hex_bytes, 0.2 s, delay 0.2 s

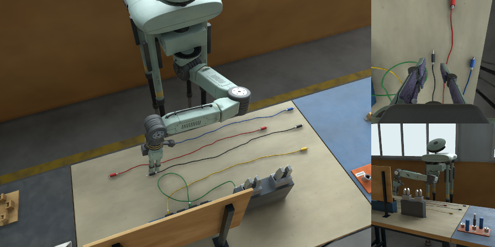R -184 1009 539, -17 98 -6, -33 0 95, 34. Base. Camera 1099, -4 80 59, 100 4 0

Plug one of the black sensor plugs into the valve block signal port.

7D780D8E2800800800CF4800800800
